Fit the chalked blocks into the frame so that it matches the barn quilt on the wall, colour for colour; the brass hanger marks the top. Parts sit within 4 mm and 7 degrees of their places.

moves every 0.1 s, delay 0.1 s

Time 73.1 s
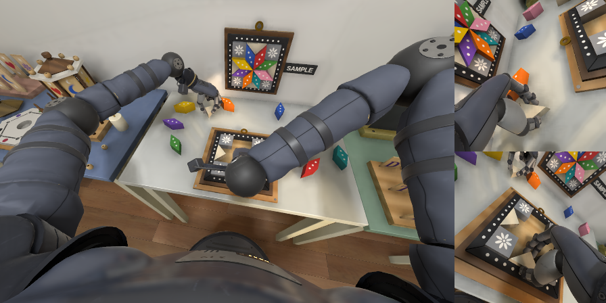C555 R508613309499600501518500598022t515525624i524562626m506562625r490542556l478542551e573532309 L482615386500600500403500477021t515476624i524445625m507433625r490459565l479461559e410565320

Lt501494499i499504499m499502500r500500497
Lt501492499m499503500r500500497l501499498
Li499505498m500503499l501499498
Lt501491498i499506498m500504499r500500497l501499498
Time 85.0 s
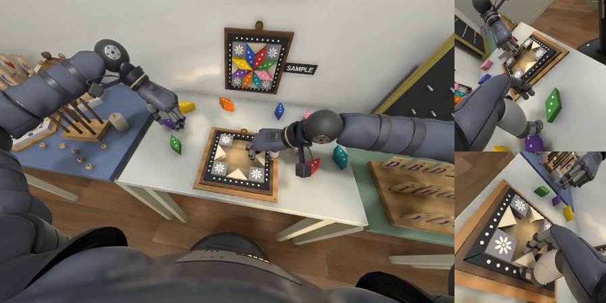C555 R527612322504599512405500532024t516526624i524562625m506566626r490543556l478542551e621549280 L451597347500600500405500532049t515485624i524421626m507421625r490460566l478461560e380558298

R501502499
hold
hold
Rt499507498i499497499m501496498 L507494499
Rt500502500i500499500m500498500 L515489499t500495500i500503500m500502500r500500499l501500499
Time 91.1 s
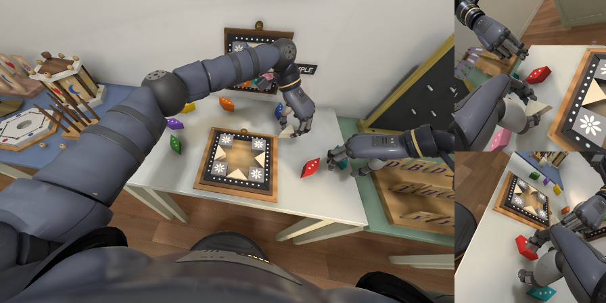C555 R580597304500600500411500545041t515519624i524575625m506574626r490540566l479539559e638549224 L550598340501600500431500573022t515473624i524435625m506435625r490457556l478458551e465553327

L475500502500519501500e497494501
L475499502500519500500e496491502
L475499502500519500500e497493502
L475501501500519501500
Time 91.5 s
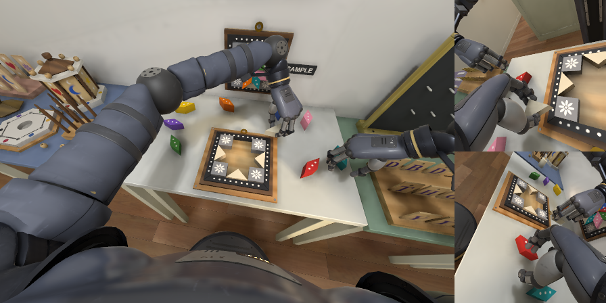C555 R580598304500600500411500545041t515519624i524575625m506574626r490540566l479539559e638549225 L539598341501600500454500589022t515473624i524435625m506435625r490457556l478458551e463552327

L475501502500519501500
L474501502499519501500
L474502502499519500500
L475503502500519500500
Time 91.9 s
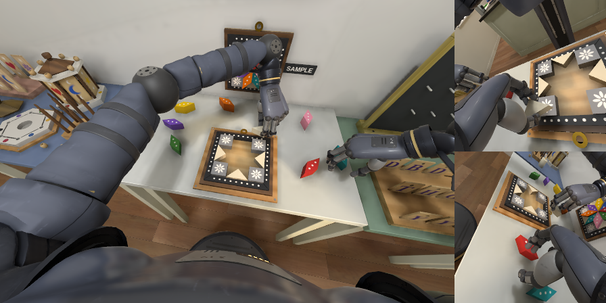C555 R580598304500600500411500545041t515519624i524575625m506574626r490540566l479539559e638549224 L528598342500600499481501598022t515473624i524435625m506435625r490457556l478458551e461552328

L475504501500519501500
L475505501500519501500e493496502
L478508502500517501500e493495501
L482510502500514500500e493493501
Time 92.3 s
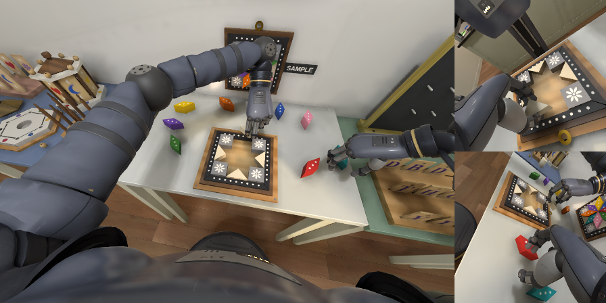C555 R580597304500600500411500545041t515519624i524575625m506574626r490540566l479539559e638548225 L518600343500600500509500600022t515473624i524435625m506435625r490457556l478458551e458551328

L489514500500509500500
L495517500
L499511500
L500504500
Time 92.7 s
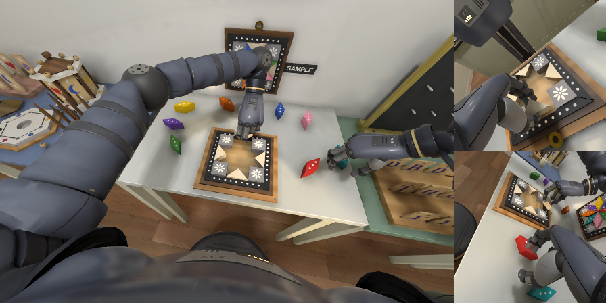C555 R580597304500600500411500545041t515519624i524575625m506574626r490540566l479539559e638549225 L514606343500600500520500598022t515473624i524435625m506435625r490457556l478458551e456551329

hold
hold
L501502499499500500500
L501505499498499499500
L500507500
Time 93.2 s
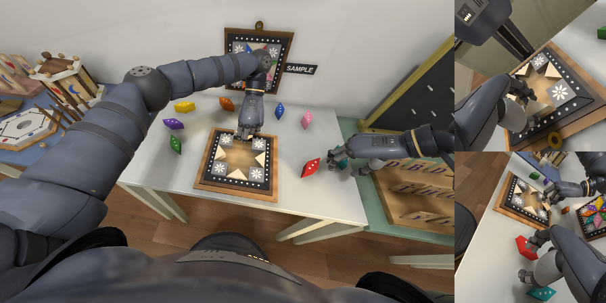C555 R580597304500600500411500545041t515519624i524575625m506574626r490540566l479539559e638549225 L514607343500600499519501598022t515473624i524435625m506435625r490457556l478458551e456552329

L499508500499500500500
L500510500
L500510500
L500507500
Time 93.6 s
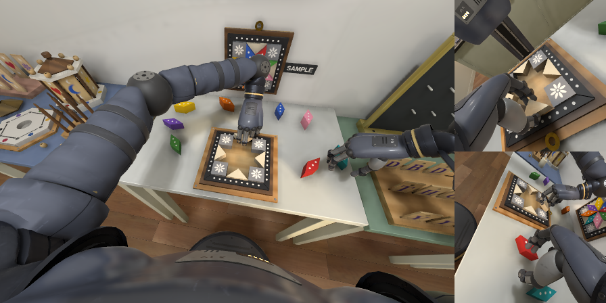C555 R580597304500600500411500545041t515519624i524575625m506574626r490540566l479539559e638549225 L514611343500600497519503598022t515473624i524435625m506435625r490457556l478458551e457555329

L500503501
L500502501
Lt500488497m501506497
hold
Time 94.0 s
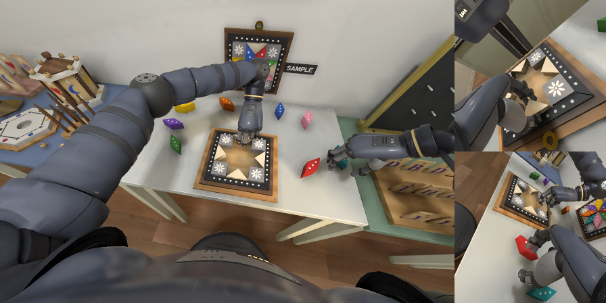C555 R580597304500600500411500545041t515519624i524575625m506574626r490540566l479539559e638549224 L514612343500600497519503598022t515473624i524435625m506435625r490457556l478458551e457556328

hold
R504497506500504500500t500495500i500505500m500506499 Lt500494499i499504499m500503499
R509495512500508500500 Lt500499500i499500500m499500500
R512497516500515500500t500495500 Lt500501500i500498500m499499500
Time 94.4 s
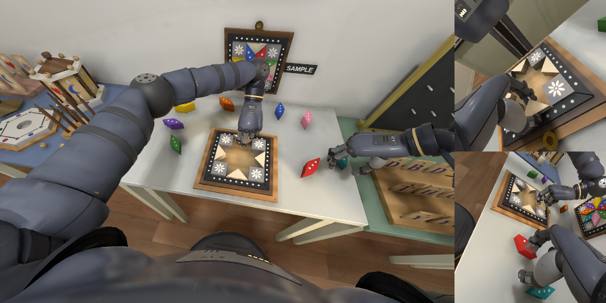C555 R582596306500600500414500550048t515516624i524578625m507579625r490540566l479539559e638549225 L514612343500600497519502598024t515474624i524435625m506435625r490457556l478458551e457556328

R513501517500522500500i500502500m500502500 Lt500502500i500497500m500497500
R513504516500527500500 Lt500504500i500496500m500496500
R511504515500531500500 L499498500t500508500i500491500m500491500r500501502l500501501
R510504513500532500500 L500492500t500511500i500487500m500487500r500504504l501503503
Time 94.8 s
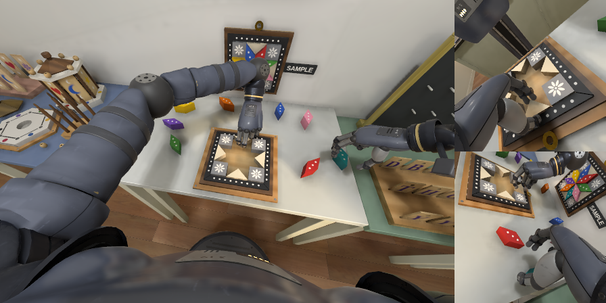C555 R587597312500600500434500575052t515513624i524580625m507581625r490540566l479539559e638549224 L514612343500600497519502598030t515476624i524431625m506431625r490457556l478458551e457556328

R509504512500532500500 L499483500i500490500r500501505l500502505
R508503511500532500500 L497473501500499500500r500501503e494483501
R507503510501533499500 L491468503500498500500r500500506l500500502
R506504509500533499500 L476473508501494500500l500499503
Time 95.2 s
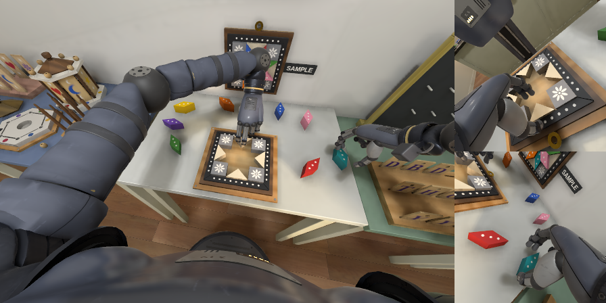C555 R591599317500600499475500597052t515513624i524580625m507581625r490540566l479539559e638549224 L513604344500600498518502598051t515486624i524420625m506419625r490459561l478461555e456553329

R506504509500533500500 L461482513501490500500r500501505e459488502
R505503509500533500500 L451490517500489500500r500500502e455485500
R505503508500533500500e499496526 L450494517500489500500l501500501e457488497
R506503508500532500500e498493530 L451496517500490500500e459493495
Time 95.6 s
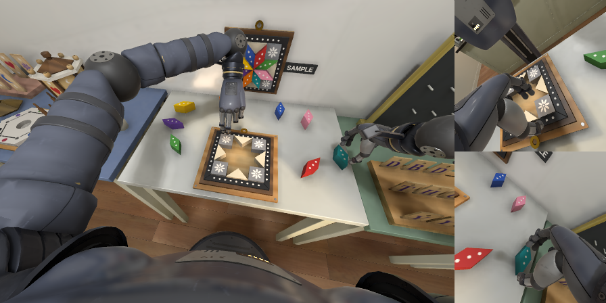C556 R594601321500600499528501596052t515513624i524580625m507581625r490540566l479539559e638548234 L494596350500600499503501600052t515487624i524420625m506419625r490460566l478460558e437545329

R506503508501532500500e497494533 L451497517500491500500e462497493
R505505507500533500500 L450500517500493500500l500501501e466501493
R504504507500533500500 L450501517500494500500e471499493
R504505506500532500500 L450503517500495501500
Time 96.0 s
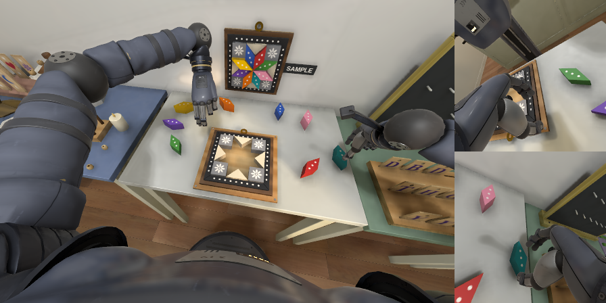C555 R596603324500600500565500576052t515513624i524580625m507581625r490540566l479539559e637547244 L476597357501600499492501600052t515487624i524420625m506419625r490460566l479461559e425545327

R504505506500531500500 L451503517501495501500
R504505505499529500500 L452506516501496501500
R503506504499524500500e490499526 L454510515
R502510503500516500500 L463516512500499500500
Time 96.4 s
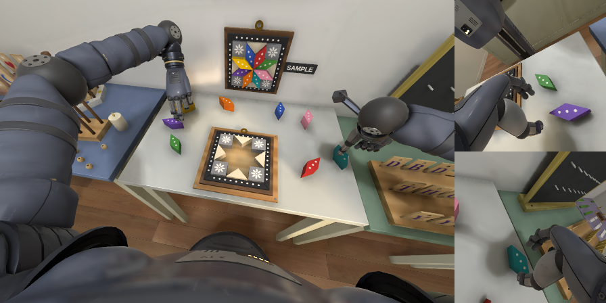C555 R598605326499600500592501538052t515513624i524580625m507581625r490540566l479539559e632548261 L452599365501600500486500599052t515487624i524420625m506419625r490460566l478461559e414546324

R502512502500508500500 L476521508
R501509500 L489522504
L497517501501500501500
R500500500 L500510500
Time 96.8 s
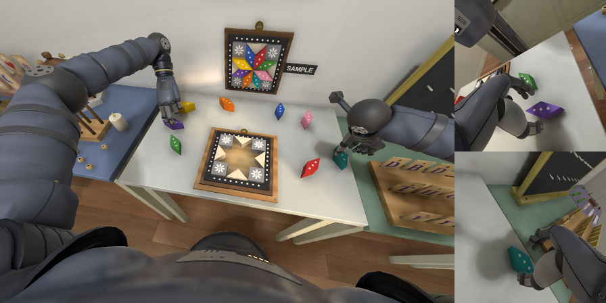C556 R598608327499600500595501531052t515513624i524580625m507581625r490540566l479539559e631549263 L446607367501600500485500599052t515487624i524420625m506419625r490460566l478461559e413549323

hold
hold
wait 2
R500507499t500505500i500496500m500496500 L500506500t500496500i500504500m500504500
R500513499500500499500t500506500i500495500m500495500 L500513500t500495500i500505500m500505500
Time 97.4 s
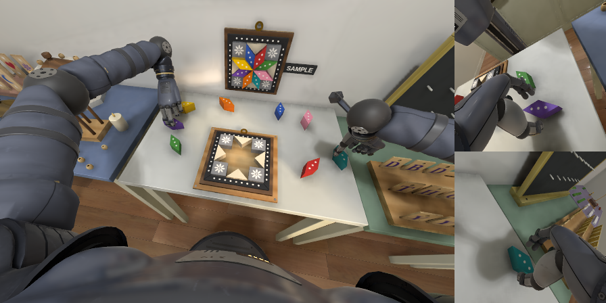C555 R598608327499600500595501532052t515513624i524580625m507581625r490540566l479539559e631549263 L446608367500600501485499599052t515487624i524420625m506419625r490460566l478461559e413550323

R500514500i500495500 L500514500499500500500t500495500i500505500e503502500
R499509500t500504500i500495500m500495500 L500509500t500496500i500505500m500505500e503501501
R500504500t500504500i500495500m500495500 L500504500t500496500i500506500m500504500
Rt500504500i500495500 Lt500496500i500506500m500504500
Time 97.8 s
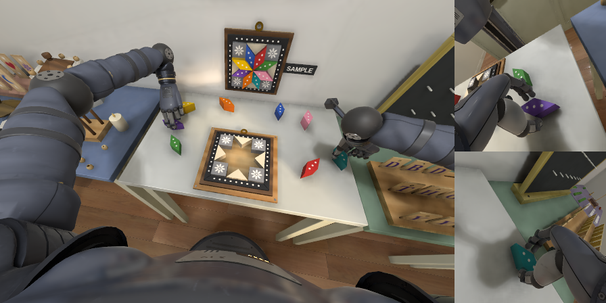C556 R598613327500600500595500531041t515519624i524575625m506575625r490540566l479539559e631551264 L446613367500600500485500599042t515482624i524426626m506424625r490460566l478461559e414552324

R500500500t500504500i500495500m500495500 Lt500496500i500506500m500504500
Rt500504500i500495500m500496500 Lt500496500i500506500m500504500
Rt500505500i500495500m500496500 Lt500499500i500501500m500504500
Rt500503500i500499500m500499500 Lt500501500m500504501
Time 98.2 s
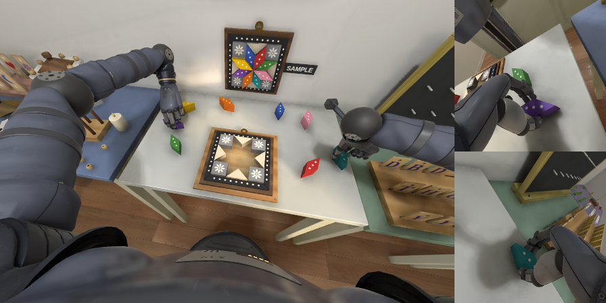C555 R598613327500600500595500532032t515522625i524569626m506570625r490540566l479539559e631551264 L446614367500600500485500599032t515478625i524432626m506430625r490460566l478461559e414552324

Rt501508498i499497499m500498499r500500498l500500499 Lm500501500
Rt501512497i499495498m500496498r500500497l500500497 Lt501493499i499505499
Rt501513497i499494498m500494498 Lt501487497i499507498m500502498r500500497l501499498
Rt501513497i499492498m499493498r500500497 Lt501484497i499509498m500505498
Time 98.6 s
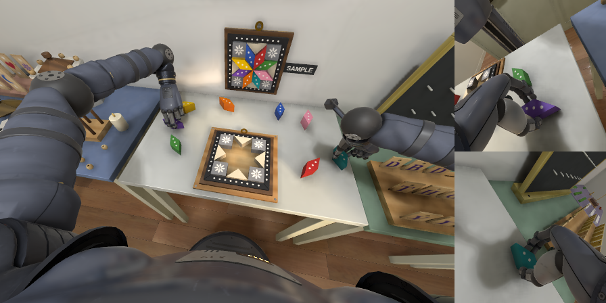C555 R598613327500600500595500532031t515524624i524569625m507569625r490540565l479539558e631551264 L446613367500600500485500599032t515479625i524432626m506431625r490460566l478461559e414552324

Rr500500497l501501498 Lt501486497r500500497l501499497
Rl501501498 Lr500500497
Rr500500497l501501498 Lr500500497l500500498
Rl500500498 Lr500500497l500500498
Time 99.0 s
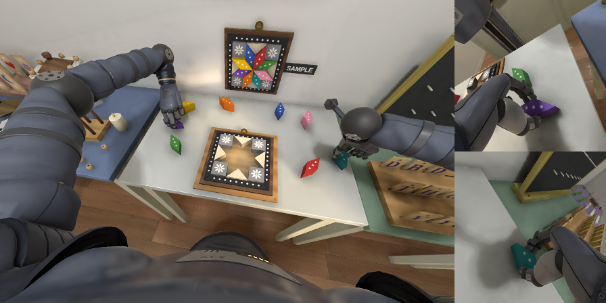C555 R598613327500600500595500532030t515524624i524568625m506569625r491540561l479540555e631551264 L446613367500600500485500599030t515477624i524433626m506431625r490460562l479460556e414552324

Rr499500497l500500498
Lr500499497l500499498
Rr500501498l500500498
L500498500
L500490500r500499498l500499498
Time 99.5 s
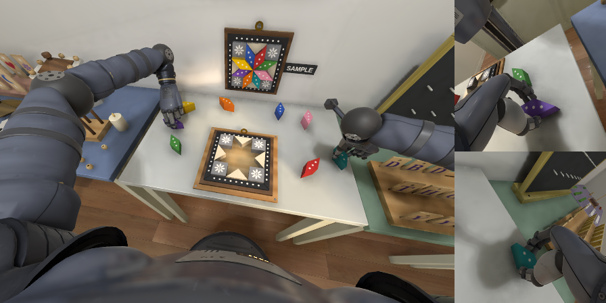C555 R598613327500600500595500532030t515524624i524568625m506569625r490540558l479540553e631551264 L446613367500600500485500599030t515477624i524433626m506431625r490459558l479459553e414552324

Rt500513497r499501499l500501499 L501479499
L502467498500499500500
L506461495500497500500r499499499l500500499
Ri499493499r500501499 L520467484500491500500e489484495
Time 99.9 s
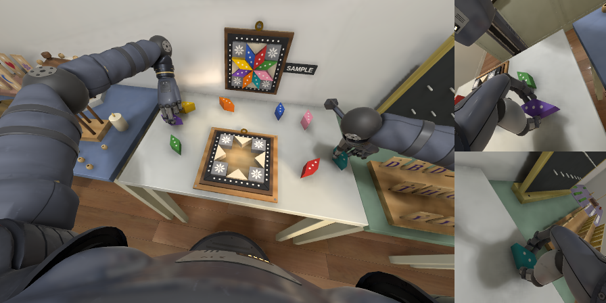C555 R598613327500600500595500532030t515524624i524568625m506569625r490542557l478541551e631551264 L446605367500600500485500599030t515477624i524433626m506431625r490458557l478458552e413549323

L535478473500484500500e484488492
L543487466499482500500e484493491
L546493464499482500500
L546497464499484500500
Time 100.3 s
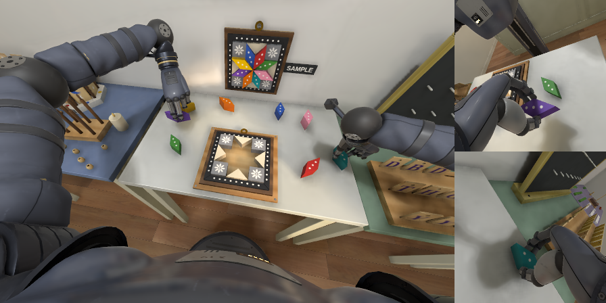C555 R598613327500600500595500532030t515524624i524568626m506569625r490542556l478541551e631551264 L459595357500600500466500594029t515477624i524433626m506432625r490458556l478458551e407543321

L546499464500486499500
L547501464500488499500e500499500
L547502464499489499500e506496503
L547504464499492499500
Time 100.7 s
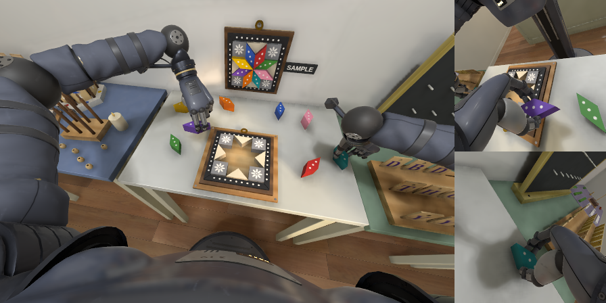C555 R598613327500600500595500532030t514524624i523568626m506569625r490542556l478541551e631551264 L478594342499600500448499585029t515477624i524433626m506432625r490458556l478458551e405543320

L546508465499494499500
L540513470500496499500
L532517476500497500500e518504508
L519520486
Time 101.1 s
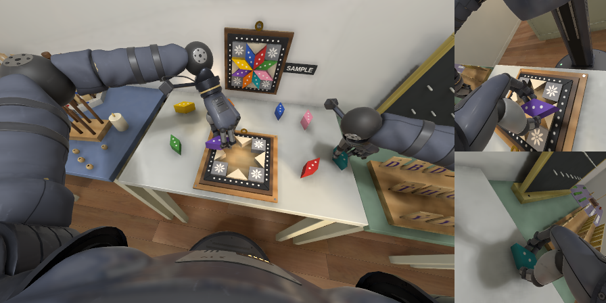C555 R598613327500600500595500532030t514524624i523568626m506569625r490542556l478541551e631551264 L496597328499600499440500580029t515477624i524433626m506432625r490458556l478458551e411544323

L507519494t503487497
L500513499
L499504500500500499500
L500500500
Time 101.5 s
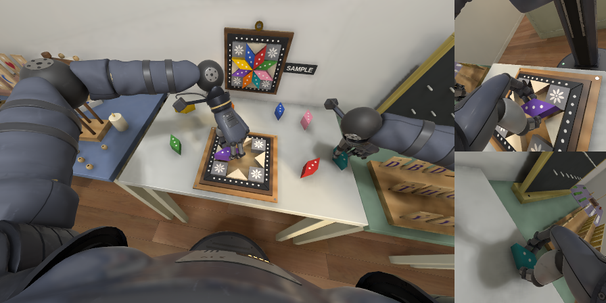C555 R598613327500600500595500532030t514524624i523568626m506569625r490542556l478541551e631551264 L501604324499600499439500579029t515477624i524433626m506432625r490458556l478458551e415546324

hold
hold
L500502501499502500500
L500505501499503501500
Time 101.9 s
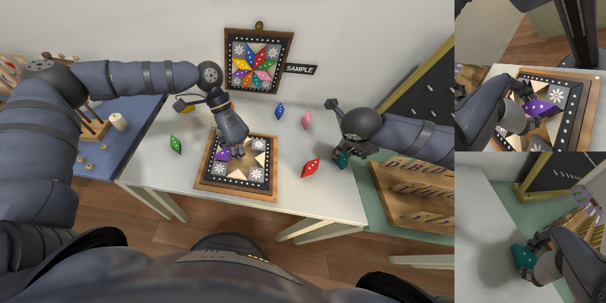C555 R598613327500600500595500532030t514524624i523568626m506569625r490542556l478541551e631551264 L501604324500600499439500579029t516477624i524433626m506432625r490458556l478458551e414547324

L500507500
L500508500t501487498
L500509500
L500509500
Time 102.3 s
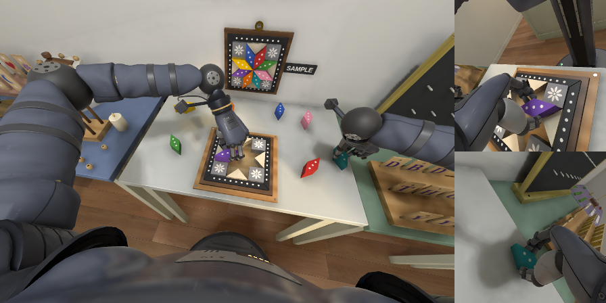C555 R598613327500600500595500532030t514524624i523568626m506569625r490542556l478541551e631551264 L501607324499600498441501581030t516477624i524433626m506432625r490458556l478458551e416549325

L499507499
L498505499
hold
L499501500
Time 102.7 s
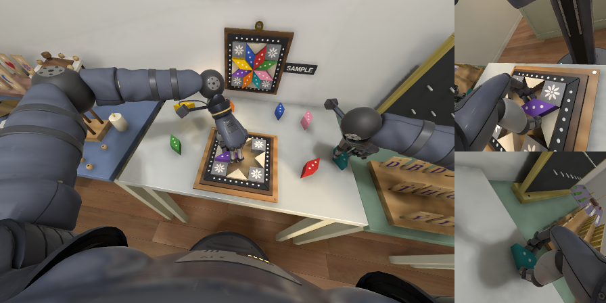C555 R598613327500600500595500532030t514524624i523568626m506569625r490542556l478541551e631551264 L501610324499600498441501581030t515477625i524433626m506432625r490458556l478458551e416550325

hold
hold
hold
R500491500 Lt500493499i499504499m500502499
R500481500 Lt500501500i500501500m500501500
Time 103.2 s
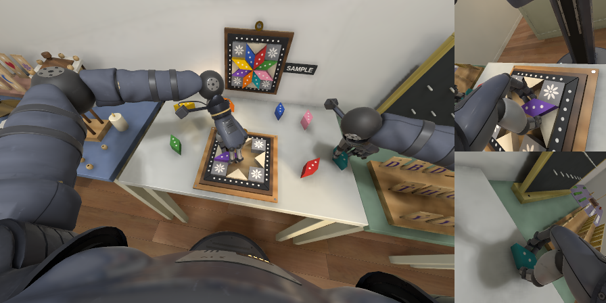C555 R598612327500600499595500532030t514524624i523568626m506569625r490542556l478541551e631550263 L500611324499600498441501581030t515477625i524433626m506432625r490458556l478458551e415550324

R500470500 L499500499t500501500i500498500m500498500
R496465499 Lt500502500i500497500m500497500
R480467497500499500500e495485510 Lt500503500i500496500m500496500
R463475495500497500500e490481521 L500498500t500507500i500491500m500492500r500501502l500501501e501496502
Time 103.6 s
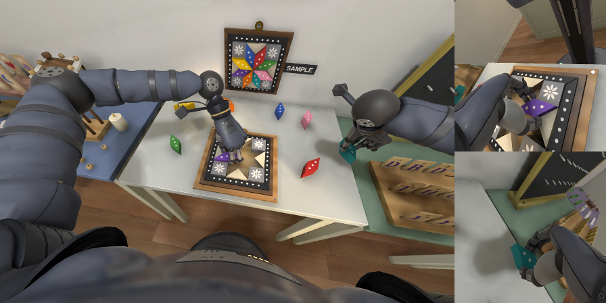C555 R595599326500600500595500532030t514524624i523568626m506569625r490542556l478541551e630545265 L500610324499600498441501581035t515480625i524430626m506429625r490458556l478458551e415550325

R452484494500495500500e483475529 L500491501t500508500i500489500m500491501r501503503l501503503e501492501
R448491494500495500500e476469534 L499482501m500493500r500502506l500501504e500489500
R447495493500495500500e470466536 L496474500500498500500i500496499r500501504l501501503e496488497
R446496493500495500500e465463535 L492469502500495500500t500501500r500500503l500499504e488485496
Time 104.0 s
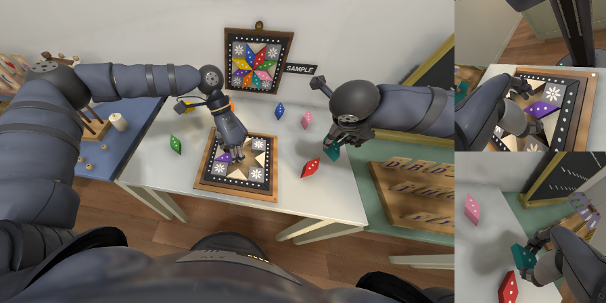C555 R577594324500600500593499538030t514524624i523568626m506569625r490542556l478541551e624537274 L500605324499600498441501581052t515487625i524420626m506420625r490460560l478460554e415548324

R446497493499495500500e458461534 L483476505500490500500r500500502l501501504e478488490
R447498493499495500500e454465531 L474487508500485500500r500500502l501501504e468493484
R447499493500495500500e450469528 L470494510500482500500r500500502e464496480
R447501493500495501500e450480526 L469496510500481500500r500500502e464498478
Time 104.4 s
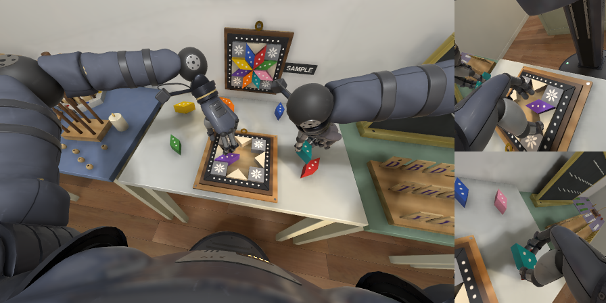C555 R554594321501600500590499545030t514524624i523568626m506569625r490542556l478541551e607522289 L492597327499600498428500569053t515488625i524419625m506420625r490460563l479461559e406543320

R447502493500494501500e452491525 L470497509500481500500r500500502e466499477
R448503493499494501500e451497523 L471498509500481500500e469499475
R448505493499495500500e446492518 L471499510501482500500
R449507493500495500500e446493514 L470499510501482500500
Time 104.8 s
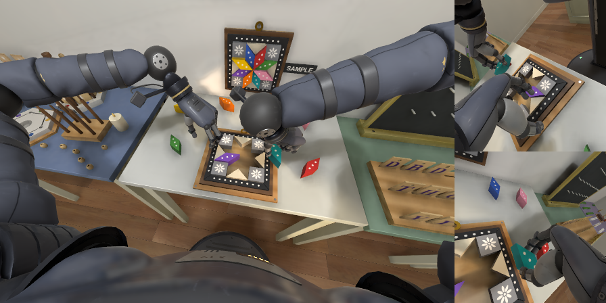C555 R532595318501600500586500552030t514524624i523568626m506569625r490542556l478541551e585516300 L479596331500600498412500547053t515488625i524419625m506420625r490460565l479461559e392542311

R455509494500496501500e454500511 L469500509500481500500
R464511495500497501500 L470501509500481500500
R478514497500497501500 L472502509501482500500
R490515499 L472503509501482500500
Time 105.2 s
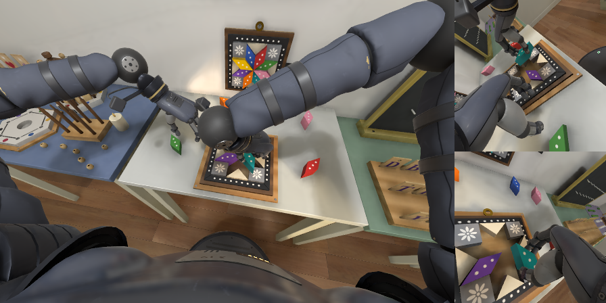C555 R514599316501600500583499556030t514524624i523568626m506569625r490542556l478541551e565516305 L467596335500600499402501521053t515488625i524419625m506420625r490460566l479461559e381543300

R498509500 L471505510500481500500
R500503500 L472508509500482501500
L478516507500487501500
L486523504501492500500
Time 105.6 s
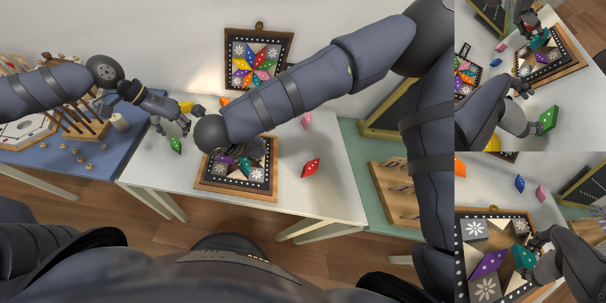C555 R513603316500600500582500557030t514524624i523568626m506569625r490542556l478541551e562518307 L455599339500600500400500495053t515488625i524419625m506420625r490460566l479461559e373545289

L494524502501496500500
L498519500
L500510500
L501503500
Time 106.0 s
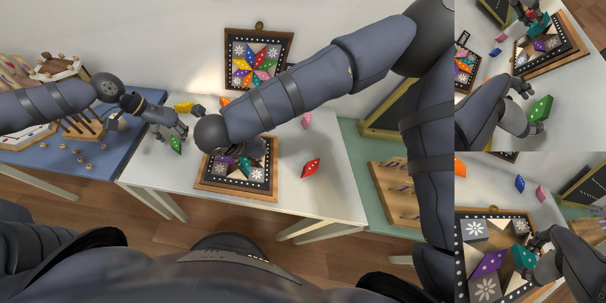C555 R513603316500600500582500557030t514524624i523568626m506569625r490542556l478541551e562518307 L452608340500600500401500489053t515488625i524419625m506420625r490460566l479461559e371548286

hold
hold
R500502500501501500500 L500507500t500496499i499504500m500504500
R501504499502502500500 L500513500t500495499i499505500m500505500
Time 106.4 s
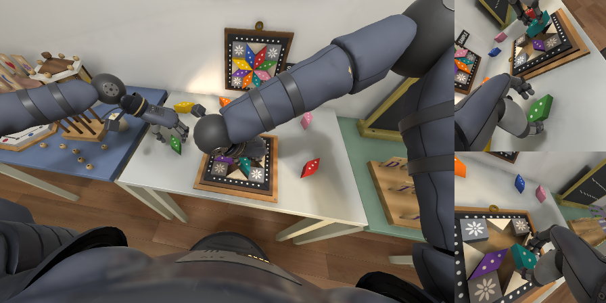C555 R513603316500600500582500557030t514524624i523568626m506569625r490542556l478541551e562518307 L452609340500600500401500489053t515487625i524419625m506420625r490460566l479461559e371548286

R500509499e498502502 L500513500e501499502
R500512500e496508503 L500509500t500496500i500504500m500505500
R500514500e498514505 L500504500500499500500t500496500i500504500m500504500
R501514500e499515505 Li500504500m500504500
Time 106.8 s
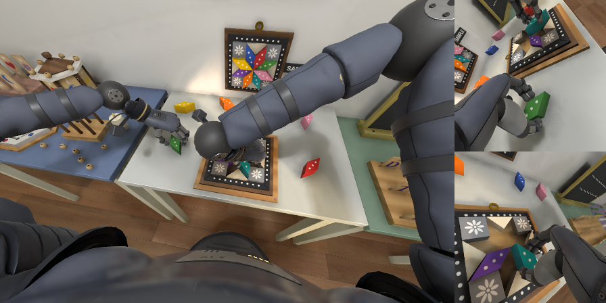C555 R513607316500600502583499556030t514524624i523568626m506569625r490542556l478541551e561522308 L452613340500600500401500489040t515481624i523426625m506427625r490460566l479461559e372548287

R500510499e499510503 Lt500496500i500504500m500504500
R500505498e500507502 Li500504500m500504500
R500502498e501507502 Lt500497500m500504500
Re502508502 Lt500496500i500503500m500505500
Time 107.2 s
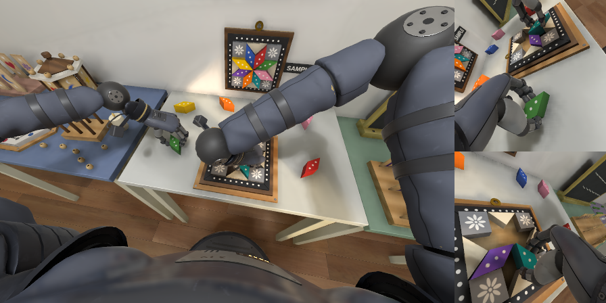C555 R513610316500600502583499556030t514524624i523568626m506569625r490542556l478541551e561526309 L452614340500600500401500489033t515478624i523430625m506431625r490460566l479461559e372548287

R500501499 Lt500501500i500503500m500499500
Li500504500m500499500
L500500500t500496499i500499500m500502499
Lt501489499i500501500m500505499r500499499l500499499
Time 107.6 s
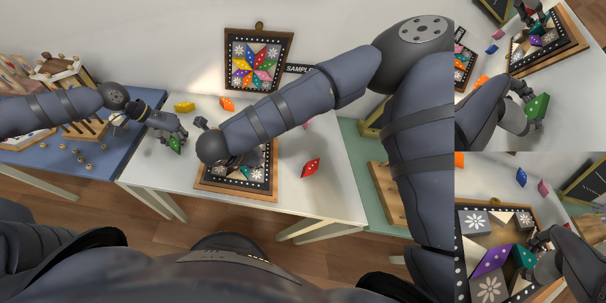C555 R513611315500600502583499556030t514524624i523568626m506569625r490542556l478541551e561527310 L452614340500600500401500489033t515480624i523433625m506431625r490460566l479461559e372548287

Lt501485497i500503499m500507498r500500497l500500497
Li499505499m500507498l501500497
Rt501510498i499494498m500496499 Li499507498m500508497r500500497l501500497
Rt500503500i500498500m500498500 L500497500r500500497l501499497
